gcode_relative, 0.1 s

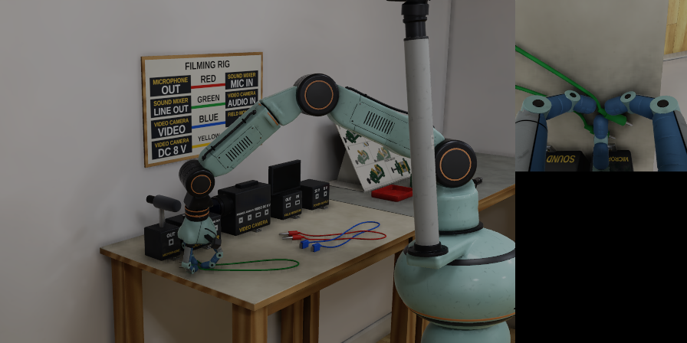R 420 440 1, 14 -13 -98, 68 73 0, 14, tips 0 -15 133, 12 7 132, -14 8 133. Base. Camera -743 1527 603, 65 -73 -21, -75 -66 0

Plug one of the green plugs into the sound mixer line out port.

G91 G1 X0.0 Y0.0 Z0.0 A0.0 B0.0 C0.0 S8.3
M100 (thumb) 0.0 1.3 0.0
